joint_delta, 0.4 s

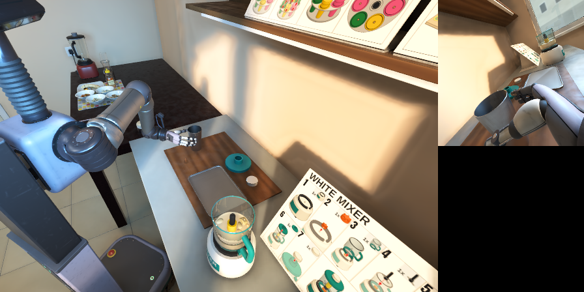R joints 104 -13 18 85 -93 -94 -117, 528 -163 101, 81 -54 -22, -56 -83 0, 81, tips 13 -11 103, 17 89 104, 3 89 105, -10 89 103. Torso joints 755. Base. Camera -191 -677 726, 70 35 -62, 44 -90 -1

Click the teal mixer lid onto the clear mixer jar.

R631547540647486486506500t500501500i500501500m500500500r500500500 B500500500
